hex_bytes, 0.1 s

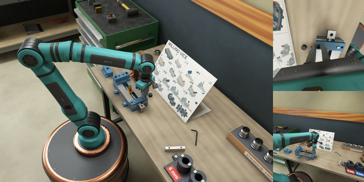R 59 941 934, 1 100 0, -68 0 -74, 18. Camera 1842, 1 70 72, 100 -1 0

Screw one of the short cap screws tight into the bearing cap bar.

800800800800800800D51
